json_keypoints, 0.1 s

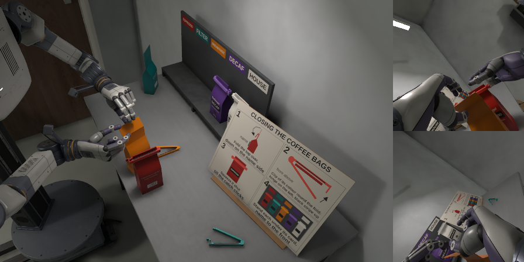R 492 -107 236, 69 72 10, 72 -69 1, 22, tips 15 21 124, 15 73 125, 7 44 74, -10 40 66, -21 39 59. L 493 -32 223, 53 -48 -69, -49 49 -72, 43, tips 15 -15 124, 23 -76 126, 7 -72 125, -10 -41 60, -21 -39 54. Base. Camera 745 -743 891, -2 71 -71, 100 4 1
{"right": {"points": [409.0, -192.8, 223.3, 476.8, -92.3, 235.5, 507.0, -121.4, 235.9], "thumb": [15.1, 21.3, 124.1], "index": [14.7, 72.8, 125.0], "middle": [6.7, 43.5, 73.6], "ring": [-9.6, 40.3, 66.0], "little": [-21.0, 39.0, 59.2]}, "left": {"points": [428.6, 25.4, 306.6, 477.1, -16.9, 200.4, 508.2, -48.1, 246.0], "thumb": [15.3, -15.3, 124.0], "index": [23.1, -75.7, 126.0], "middle": [7.0, -71.9, 124.9], "ring": [-10.0, -40.9, 59.8], "little": [-21.4, -39.1, 54.3]}, "base": [0.0, 0.0, 0.000]}

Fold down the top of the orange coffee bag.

{"right": {"points": [420.9, -176.0, 209.2, 489.3, -75.8, 219.4, 519.2, -105.0, 219.3], "thumb": [14.8, 20.6, 124.2], "index": [14.6, 72.6, 124.9], "middle": [6.6, 43.6, 73.8], "ring": [-9.6, 40.3, 65.9], "little": [-20.8, 38.9, 59.2]}, "left": {"points": [472.9, 27.3, 307.8, 501.9, 10.7, 185.6, 549.0, -38.2, 230.4], "thumb": [14.7, -7.6, 124.2], "index": [23.1, -84.7, 125.0], "middle": [6.0, -84.7, 125.1], "ring": [-10.0, -40.6, 64.0], "little": [-20.9, -39.4, 56.5]}, "base": [-0.1, -0.2, 0.000]}
